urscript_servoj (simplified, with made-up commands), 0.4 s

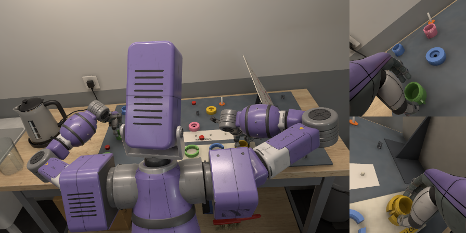R joints 137 69 -118 135 54 -94 117, 429 -301 57, 1 0 -100, 65 -76 0, 39, tips 16 20 124, 24 75 125, 6 73 125, -10 43 56. L joints 91 56 -58 99 54 -72 39, 595 271 63, 0 0 -100, -100 0 0, 53, tips 15 -13 124, 24 -81 125, 6 -81 125, -10 -40 66. Torso joints 418. Base. Camera -406 -110 855, 80 8 -59, 0 -99 -12
right: servoj([2.3854, 1.1963, -2.0640, 2.3544, 0.9477, -1.6480, 2.0416])
right: rq_move(150)
right: set_thumb([0.016, 0.020, 0.124])
right: set_index([0.024, 0.075, 0.125])
right: set_middle([0.006, 0.073, 0.125])
right: set_ring([-0.010, 0.043, 0.056])
left: servoj([1.5818, 0.9793, -1.0099, 1.7340, 0.9453, -1.2569, 0.6777])
left: rq_move(114)
left: set_thumb([0.015, -0.013, 0.124])
left: set_index([0.024, -0.081, 0.125])
left: set_middle([0.006, -0.081, 0.125])
left: set_ring([-0.010, -0.040, 0.066])
set_torso([0.418])
set_base([0.000, 0.000, 0.0000])

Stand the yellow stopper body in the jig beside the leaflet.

right: rq_move(124)
right: set_thumb([0.016, 0.014, 0.124])
right: set_index([0.024, 0.081, 0.125])
right: set_middle([0.006, 0.079, 0.125])
right: set_ring([-0.010, 0.042, 0.058])
left: servoj([1.5520, 0.9777, -1.0163, 1.7308, 0.9233, -1.2265, 0.6862])
left: rq_move(152)
left: set_thumb([0.015, -0.019, 0.124])
left: set_index([0.024, -0.073, 0.125])
left: set_middle([0.006, -0.074, 0.125])
left: set_ring([-0.010, -0.040, 0.067])
